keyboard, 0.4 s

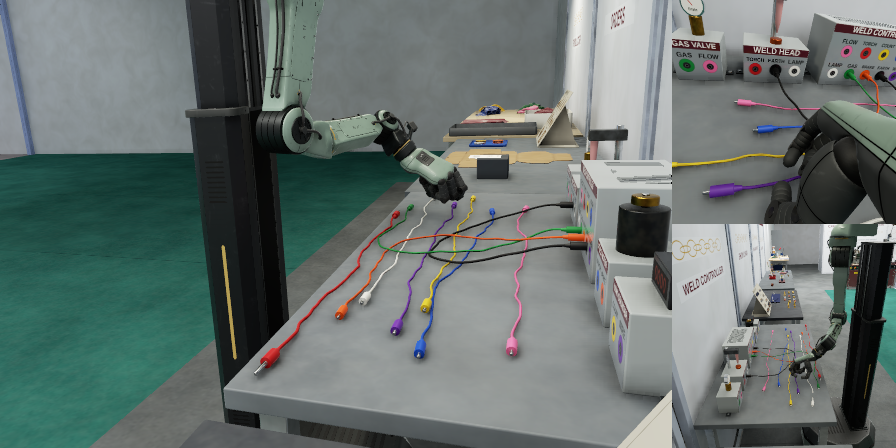R 280 326 1435, 31 90 31, 69 1 -72, 10, tips 22 36 129, 23 77 131, 8 52 89, -14 48 80. Base. Camera 364, -1 25 97, 100 5 0

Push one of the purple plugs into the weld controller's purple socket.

> a4 f6 w11 i1 q3
